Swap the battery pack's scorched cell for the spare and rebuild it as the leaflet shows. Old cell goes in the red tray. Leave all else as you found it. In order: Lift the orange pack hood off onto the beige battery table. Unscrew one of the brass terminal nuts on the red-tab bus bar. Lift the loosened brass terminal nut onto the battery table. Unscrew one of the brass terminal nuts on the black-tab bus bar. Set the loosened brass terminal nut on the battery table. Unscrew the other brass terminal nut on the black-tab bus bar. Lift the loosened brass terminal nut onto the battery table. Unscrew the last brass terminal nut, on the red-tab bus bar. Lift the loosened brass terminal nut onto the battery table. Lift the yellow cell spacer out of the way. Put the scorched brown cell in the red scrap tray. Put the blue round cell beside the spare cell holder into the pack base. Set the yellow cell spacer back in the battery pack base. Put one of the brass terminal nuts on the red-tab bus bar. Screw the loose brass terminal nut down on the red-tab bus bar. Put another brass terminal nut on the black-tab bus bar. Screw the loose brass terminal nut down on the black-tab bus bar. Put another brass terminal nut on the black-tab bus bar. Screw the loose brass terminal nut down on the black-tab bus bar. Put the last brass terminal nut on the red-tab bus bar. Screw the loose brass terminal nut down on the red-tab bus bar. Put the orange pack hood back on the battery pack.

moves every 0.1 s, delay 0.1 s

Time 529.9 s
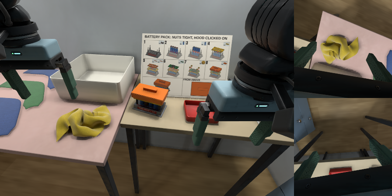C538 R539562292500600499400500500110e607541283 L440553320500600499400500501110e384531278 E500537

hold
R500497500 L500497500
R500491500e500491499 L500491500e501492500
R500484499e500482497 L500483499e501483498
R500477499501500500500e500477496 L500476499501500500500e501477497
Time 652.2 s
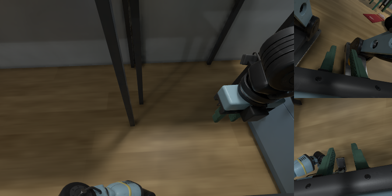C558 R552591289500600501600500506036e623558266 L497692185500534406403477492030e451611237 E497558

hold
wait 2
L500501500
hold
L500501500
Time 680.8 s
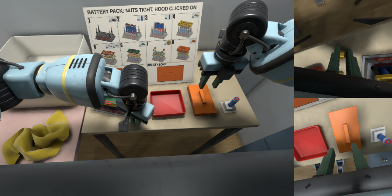C558 R551596321500600501600500506036e614566284 L489622299496600493413500550013e415559296 E497558

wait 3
L500500500500500500507
hold
L499500500500500500514
L499500500500500500504
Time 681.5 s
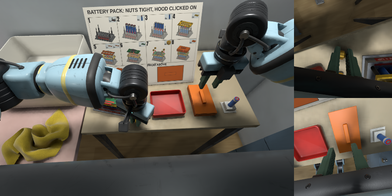C558 R551596321500600501600500506036e614566284 L489622299496600493413500550020e415559296 E497558

hold
hold
L500500500500500500506
hold
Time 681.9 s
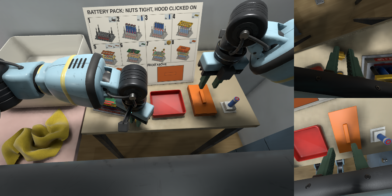C558 R551596321500600501600500506036e614566284 L489622299496600493413500550018e414559296 E497558

hold
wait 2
L500497500
L500493500500500500510
L501488501501500499500
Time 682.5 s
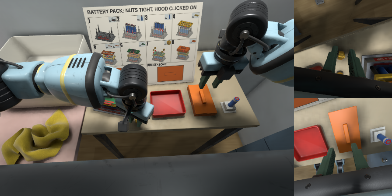C558 R551596321500600501600500506036e614566284 L489622299496600493413500550024e414559296 E497558

L501485501503500498500
L501485501505500497500
L501488501505500497500
L501493501503500498500
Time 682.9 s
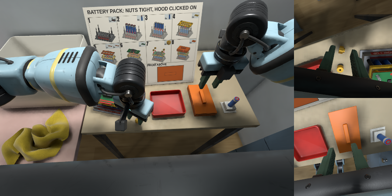C558 R551596321500600501600500506036e614566284 L489616299499600498413500550034e413556297 E497558

hold
L500500500
hold
L500500500501499500500
L500500501503491503500
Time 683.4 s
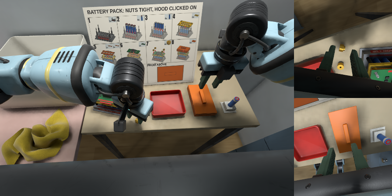C558 R551596321500600501600500506036e614566284 L490614300500600500413500550034e412555296 E497558

L500500501505480506500
L501500501509468509500
L502500502513458511503
L502499502516454510500
